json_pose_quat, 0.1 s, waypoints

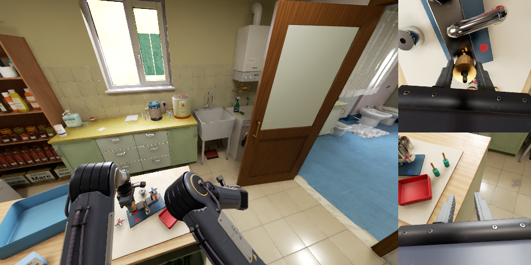R 517 -128 160, 64 43 -64, 56 -83 0, 34. L 543 301 93, 0 0 -100, -100 -9 0, 37. Base. Camera 63 -11 822, 85 -12 -51, -13 -99 0
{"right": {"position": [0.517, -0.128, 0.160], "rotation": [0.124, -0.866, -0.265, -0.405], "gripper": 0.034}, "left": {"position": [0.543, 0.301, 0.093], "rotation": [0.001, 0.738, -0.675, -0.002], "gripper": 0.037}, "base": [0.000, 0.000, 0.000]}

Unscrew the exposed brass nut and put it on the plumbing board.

{"right": {"position": [0.518, -0.128, 0.160], "rotation": [0.124, -0.867, -0.262, -0.405]}, "left": {"position": [0.543, 0.301, 0.094], "rotation": [0.000, 0.921, -0.390, 0.001], "gripper": 0.027}}
